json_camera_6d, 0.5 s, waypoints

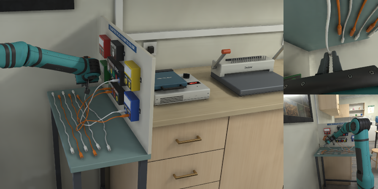R -303 -56 1931, -29 30 91, -94 11 -33, 10. Base. Camera 797, 3 -92 -40
{"arm": {"position": [-0.303, -0.056, 1.931], "rotation": [0.199, 0.949, -0.245, -0.936, 0.110, -0.333], "gripper": 0.010}, "base": [0.000, 0.000, 0.000]}

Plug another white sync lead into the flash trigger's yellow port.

{"arm": {"position": [-0.325, -0.135, 1.785], "rotation": [-0.195, 0.945, -0.264, -0.964, -0.134, 0.230], "gripper": 0.000}, "base": [0.000, 0.000, 0.000]}
